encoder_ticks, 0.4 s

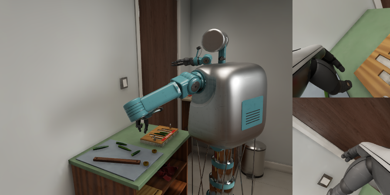R joints 50 0 -17 135 21 -95 111, 463 -28 507, 37 93 -3, 90 -37 -23, 96, tips 15 -12 123, 21 106 124, 4 106 125. L joints 16 74 -42 135 22 -72 81, 369 329 97, 2 -2 -100, -96 -29 -1, 15, tips 15 -26 124, 16 -68 126, 6 -43 74. Torso joints 417. Base. Camera -719 957 615, 83 -51 -23, -53 -85 -4
2619,2052,1854,3582,2292,963,3316,96,15,-12,123,21,106,124,4,106,125,2227,2891,1576,3583,2294,1232,2967,15,15,-26,124,16,-68,126,6,-43,74,417,0,0,2048

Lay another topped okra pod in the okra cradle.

2615,2052,1853,3582,2291,966,3316,96,15,-12,123,21,106,124,4,106,125,2226,2878,1577,3571,2278,1144,3143,15,15,-26,124,16,-68,126,6,-43,74,418,0,0,2048
